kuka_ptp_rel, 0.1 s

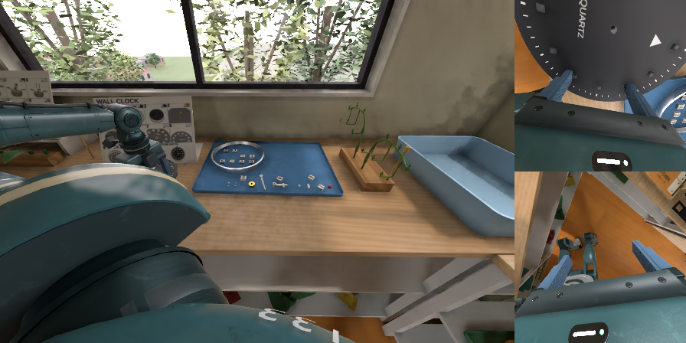R joints 153 58 -115 100 -53 114 -137, 349 -312 404, 0 0 -100, 0 -100 0, 110. L joints 65 129 -82 111 101 -74 93, 157 593 116, 1 0 -100, 93 36 1, 96. Torso joints 328. Base. Head 45 38. Camera 90 61 488, 56 56 -62, 71 -71 0

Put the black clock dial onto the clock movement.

L: PTP_REL {A1 -0.43, A2 -0.15, A3 0.28, A4 -0.77, A5 0.06, A6 -0.21, A7 1.69}
L: GRIP(84.0)
